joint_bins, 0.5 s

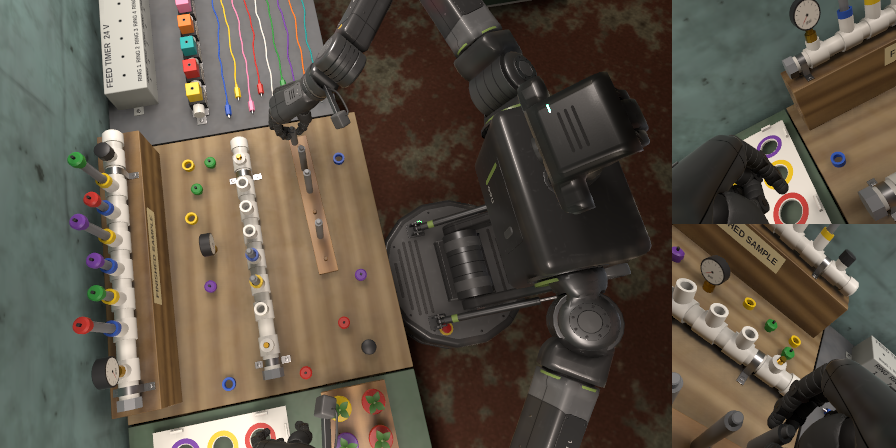R joints 128 71 -109 128 70 -70 60, 465 -275 117, 0 0 -100, 100 0 0, 9, tips 16 34 124, 23 59 125, 7 58 125, -10 40 62, -21 40 56. L joints 81 59 -46 98 73 -81 37, 574 302 163, 0 -24 -97, -100 0 0, 26, tips 15 -19 124, 15 -76 125, 6 -44 74, -10 -41 66, -21 -40 59. Torso joints 181. Base. Camera 464 193 991, -6 -27 -96, -98 19 0

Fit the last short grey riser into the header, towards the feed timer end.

126 56 133 74 141 130 146 0 128 128 128 129 127 127 128 128 128 128 129 126 127 128 126 128 128 128 129 128 128 128 69 128 128 128 128 128 128 128 128 128 128 128 128 128 128 128 128 128 128 128
